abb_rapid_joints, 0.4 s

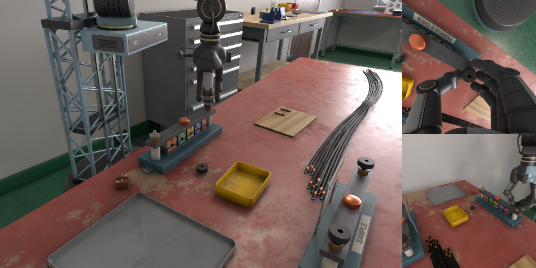R joints 69 43 52 124 -51 41 -87, 532 -226 124, -1 4 -100, -26 96 4, 26, tips 0 -25 175, 30 13 175, 0 25 178, -30 15 175. Torso joints 491. Camera 812 -1106 477, -29 84 -47, 94 34 3
MoveAbsJ [68.9,42.6,52.3,123.6,-50.7,40.8,-86.8], vmax, fine, tool0;
g_MoveTo 26.2;
Set_thumb [0.0,-24.9,174.9];
Set_index [30.3,13.1,174.8];
Set_middle [0.0,24.6,177.8];
Set_ring [-30.3,15.0,175.0];
Set_torso [490.8];

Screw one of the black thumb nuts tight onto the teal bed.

MoveAbsJ [61.4,36.5,41.7,125.0,-41.3,32.7,-49.0], vmax, fine, tool0;
g_MoveTo 12.3;
Set_thumb [0.0,-21.5,174.1];
Set_index [30.3,19.4,177.2];
Set_middle [0.0,19.1,177.0];
Set_ring [-30.3,20.0,177.0];
